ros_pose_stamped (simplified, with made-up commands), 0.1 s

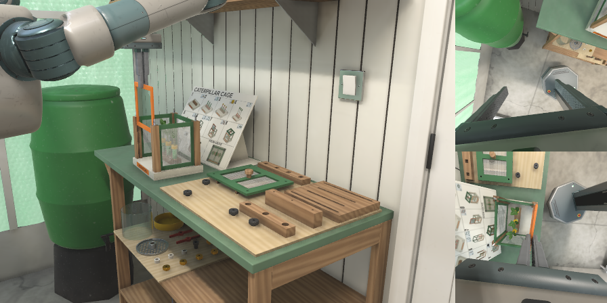R 552 -52 314, 1 1 -100, -88 48 0, 5. L 397 420 339, 0 0 -100, 0 -100 0, 128. Base. Camera -484 -1012 456, 83 50 -26, 52 -86 0
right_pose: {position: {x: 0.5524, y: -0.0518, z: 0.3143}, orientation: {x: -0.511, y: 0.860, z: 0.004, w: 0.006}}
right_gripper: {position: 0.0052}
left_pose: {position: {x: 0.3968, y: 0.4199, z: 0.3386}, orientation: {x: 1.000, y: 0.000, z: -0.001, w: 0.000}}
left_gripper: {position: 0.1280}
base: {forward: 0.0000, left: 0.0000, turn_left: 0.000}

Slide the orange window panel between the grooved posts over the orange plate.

right_pose: {position: {x: 0.5531, y: -0.0503, z: 0.2785}, orientation: {x: -0.511, y: 0.860, z: 0.001, w: -0.002}}
right_gripper: {position: 0.0000}
left_pose: {position: {x: 0.3970, y: 0.4200, z: 0.3382}, orientation: {x: 1.000, y: 0.000, z: -0.001, w: 0.000}}
